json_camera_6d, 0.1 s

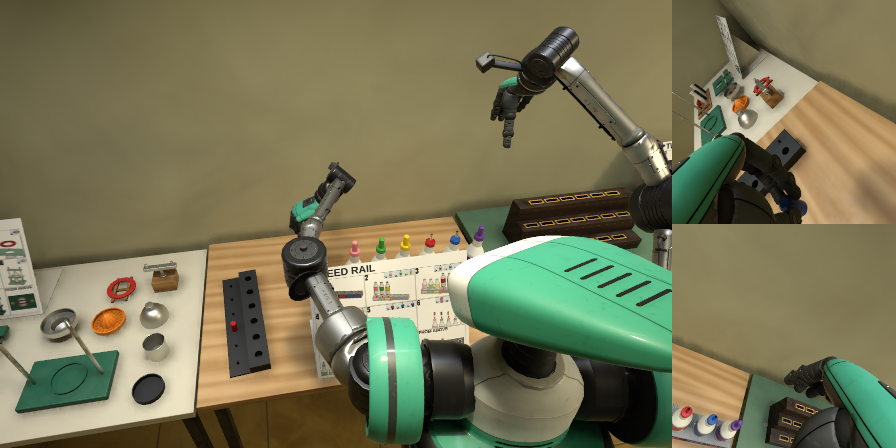R 353 -204 904, 1 75 66, 10 -65 75, 96, tips 15 -12 123, 21 106 124, 4 106 125, -13 107 122, -28 104 102. L -90 18 1279, 0 76 65, 100 -1 1, 6, tips 15 -35 124, 24 -53 125, 6 -58 125, -10 -42 56, -22 -42 51. Base. Camera 1049, 0 -75 -66
{"right": {"position": [0.353, -0.204, 0.904], "rotation": [-0.995, -0.061, 0.081, 0.101, -0.653, 0.750], "gripper": 0.096, "thumb": [0.015, -0.012, 0.123], "index": [0.021, 0.106, 0.124], "middle": [0.004, 0.106, 0.125], "ring": [-0.013, 0.107, 0.122], "little": [-0.028, 0.104, 0.102]}, "left": {"position": [-0.090, 0.018, 1.279], "rotation": [-0.012, -0.655, 0.756, 1.000, -0.010, 0.007], "gripper": 0.006, "thumb": [0.015, -0.035, 0.124], "index": [0.024, -0.053, 0.125], "middle": [0.006, -0.058, 0.125], "ring": [-0.010, -0.042, 0.056], "little": [-0.022, -0.042, 0.051]}, "base": [0.000, 0.000, 0.000]}

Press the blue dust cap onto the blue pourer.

{"right": {"position": [0.353, -0.204, 0.904], "rotation": [-0.995, -0.062, 0.080, 0.101, -0.653, 0.751], "gripper": 0.096, "thumb": [0.015, -0.012, 0.123], "index": [0.021, 0.106, 0.124], "middle": [0.004, 0.106, 0.125], "ring": [-0.013, 0.107, 0.122], "little": [-0.028, 0.104, 0.102]}, "left": {"position": [-0.044, -0.009, 1.289], "rotation": [0.107, -0.658, 0.746, 0.994, 0.068, -0.082], "gripper": 0.000, "thumb": [0.016, -0.052, 0.118], "index": [0.022, -0.046, 0.122], "middle": [0.006, -0.049, 0.121], "ring": [-0.011, -0.042, 0.056], "little": [-0.021, -0.042, 0.051]}, "base": [0.000, 0.000, 0.000]}
